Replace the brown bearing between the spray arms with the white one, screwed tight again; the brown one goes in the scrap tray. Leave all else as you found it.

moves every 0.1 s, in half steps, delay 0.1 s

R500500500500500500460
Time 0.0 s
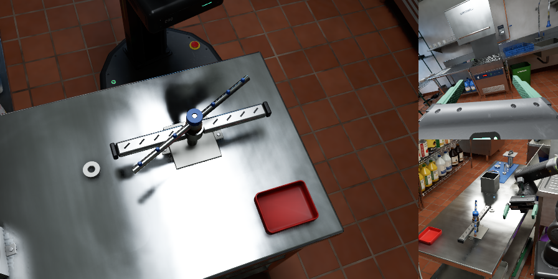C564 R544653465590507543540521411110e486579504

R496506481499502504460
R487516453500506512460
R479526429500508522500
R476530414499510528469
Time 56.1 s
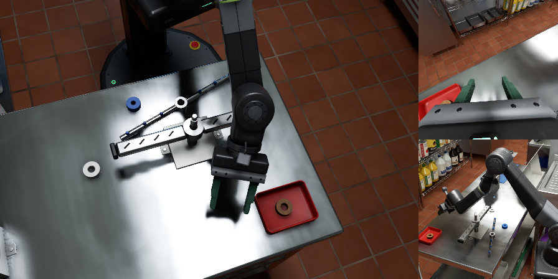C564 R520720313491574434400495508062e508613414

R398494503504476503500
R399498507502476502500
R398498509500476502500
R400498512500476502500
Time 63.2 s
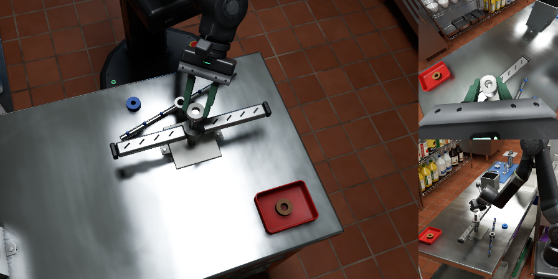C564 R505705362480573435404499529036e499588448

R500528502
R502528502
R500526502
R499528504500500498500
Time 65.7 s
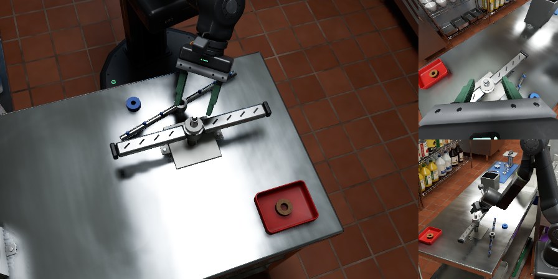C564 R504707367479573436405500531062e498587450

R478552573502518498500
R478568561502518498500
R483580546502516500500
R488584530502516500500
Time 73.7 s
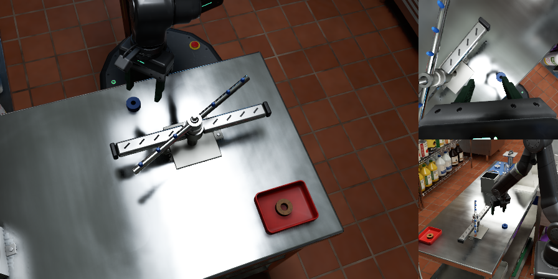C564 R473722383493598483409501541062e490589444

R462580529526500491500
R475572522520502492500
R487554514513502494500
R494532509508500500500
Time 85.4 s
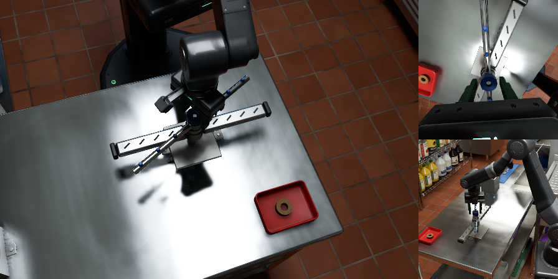C564 R506712363500600501426499568050e503595435

R500498502498500500460
R500498502498500500460
R499498504500500500460
hold
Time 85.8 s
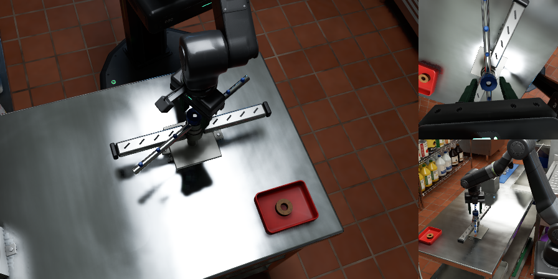C564 R506712363500600500426500568050e503595435

R500500502500500500460
R502500500500500500490
R502500500500500500490
R502500502500500500490
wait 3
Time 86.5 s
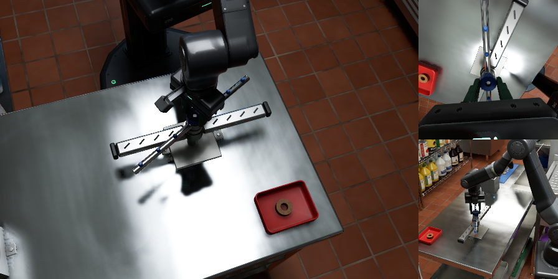C564 R506712363500600500426500568037e503595435

hold
R502500500500548500500
R502500500500594500500
R502500502500608500500
R502500502500608500500
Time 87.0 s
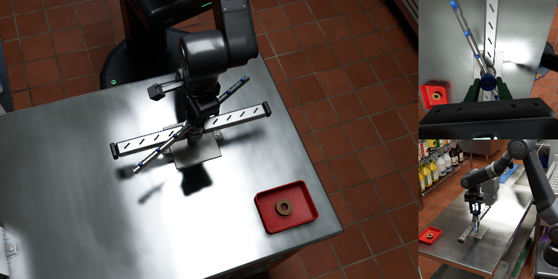C564 R506712363500600500463500593037e503595435

R502500502500610500500
R502500502500610500500
R502500502500610500500
R502500502500610500500
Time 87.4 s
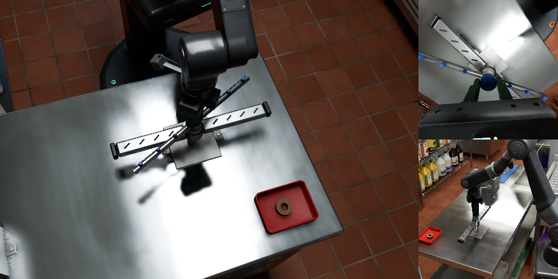C564 R506712363500600500554500584037e503595435

R502500502500608500500
R502500502500608500500
R502500502500610500500
R502500502500610500500
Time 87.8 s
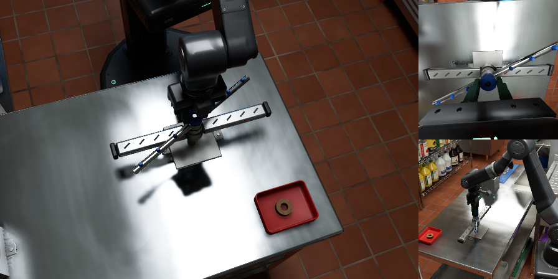C564 R506712363500600500598500517037e503595435

R502500502500610500500
R502500502500610500500
R502500502500610500500
R502500502500610500500
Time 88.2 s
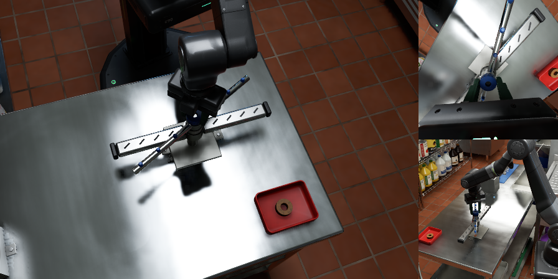C564 R506712363500600500579500438037e503595435

R502500502500608500500
R502500502500608500500
R502500502500610500500
R502500502500610500500
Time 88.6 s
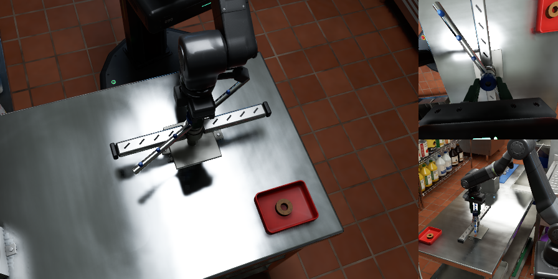C564 R506712363500600500518500402037e503595435

R502500502500610500500
R502500502500610500500
R502500502500608500500
R502500500500602500500
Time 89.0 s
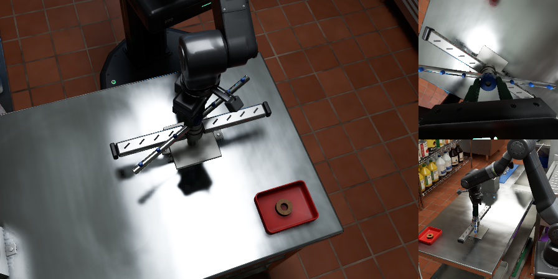C564 R506712363500600500439500421037e503595435

R502500500500564500500
R502500500500522500500
hold
hold
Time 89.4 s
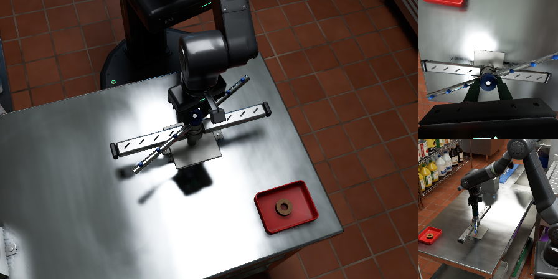C564 R506712363500600500414500449037e503595435

R502500500500500500513
hold
hold
hold
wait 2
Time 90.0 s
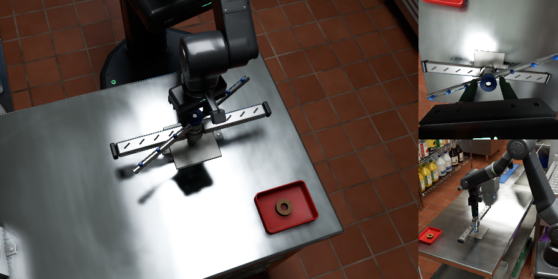C564 R506712363500600500414500449050e503595435

R499498504500476500500
R499498504500430500500
R500498502500400500500
R500498502500394500500
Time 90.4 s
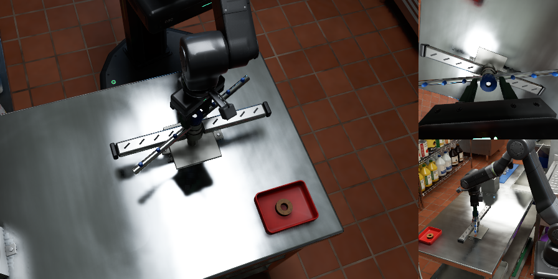C564 R506712363500600500437500423050e503595435

R500498502500392500500
R499498504500392500500
R499498504500392500500
R500498502500392500500
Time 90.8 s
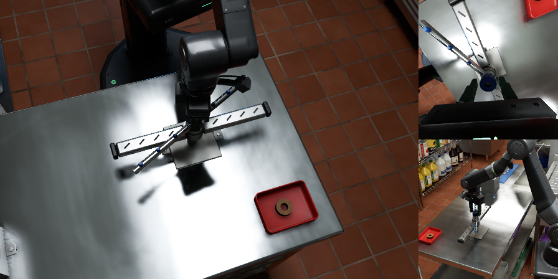C564 R506712363500600500514500401050e503595435

R500498502500392500500
R500498502502392500500
R500498502502392500500
R500500502500392500500
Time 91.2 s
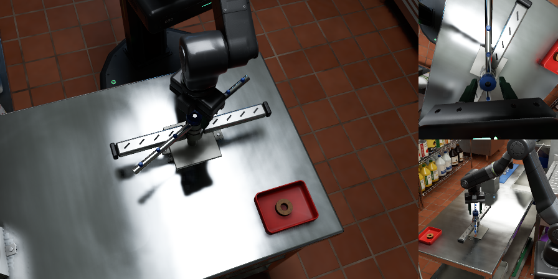C564 R506712363500600500588500453050e503595435

R500500502500392500500
R502498502500392500500
R502498502500392500500
R499498504500392500500
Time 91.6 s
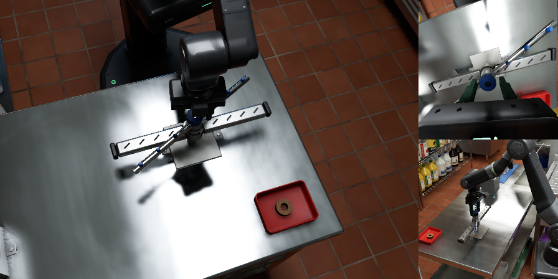C564 R506712363500600500594500534050e503595435

R499498504500392500500
R500498502500392500500
R500498502500392500500
R500498502500392500500
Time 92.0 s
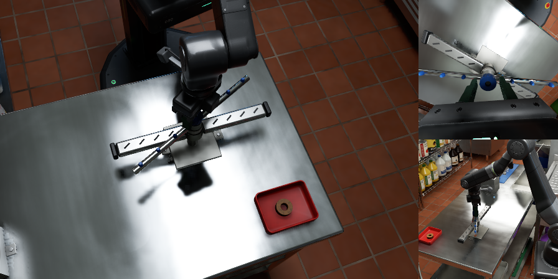C564 R506712363500600500538500592050e503595435

R500498502500392500500
R500500502500392500500
R500500502500392500500
R500498502500390500500
